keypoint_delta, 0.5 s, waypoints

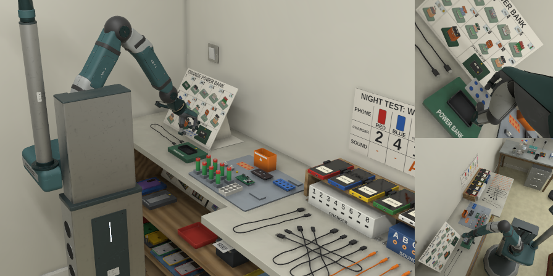R -74 866 2158, 4 100 -4, 73 0 68, 22, tips 16 21 106, 17 72 108, 6 44 66. Base. Camera 960, 0 38 93, 100 0 0

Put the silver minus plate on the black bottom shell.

R497518495505500503498500497t500502499i500497499m500500500 B502500500
